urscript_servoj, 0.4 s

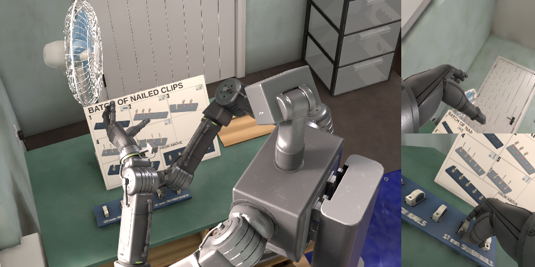R joints 74 21 -117 94 31 -75 141, 524 -82 38, 14 16 -98, 77 -63 1, 15, tips 12 20 104, 12 57 105, 5 38 53, -8 35 47, -19 35 42. L joints 40 32 -25 135 29 -47 100, 483 37 525, 28 -96 -5, -89 -24 -38, 81, tips 13 10 103, 18 -89 104, 3 -89 105, -11 -90 102, -24 -88 86. Torso joints 759. Base. Camera -256 835 1550, 38 -58 -72, -86 -51 -4
servoj([1.2950, 0.3689, -2.0492, 1.6337, 0.5452, -1.3146, 2.4575]) # right
rq_move(209) # right
set_thumb([0.012, 0.020, 0.104]) # right
set_index([0.012, 0.057, 0.105]) # right
set_middle([0.005, 0.038, 0.053]) # right
set_ring([-0.008, 0.035, 0.047]) # right
set_little([-0.019, 0.035, 0.042]) # right
servoj([0.7018, 0.5629, -0.4338, 2.3647, 0.4993, -0.8143, 1.7414]) # left
rq_move(0) # left
set_thumb([0.013, 0.010, 0.103]) # left
set_index([0.018, -0.089, 0.104]) # left
set_middle([0.003, -0.089, 0.105]) # left
set_ring([-0.011, -0.090, 0.102]) # left
set_little([-0.024, -0.088, 0.086]) # left
set_torso([0.759])
set_base([0.000, 0.000, 0.0000])

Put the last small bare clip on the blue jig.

servoj([1.2849, 0.3676, -2.0514, 1.6228, 0.5363, -1.3074, 2.4591]) # right
rq_move(255) # right
set_thumb([0.013, 0.029, 0.102]) # right
set_index([0.014, 0.048, 0.103]) # right
set_ring([-0.008, 0.035, 0.048]) # right
set_little([-0.018, 0.035, 0.043]) # right
set_base([0.000, 0.000, 0.0001])
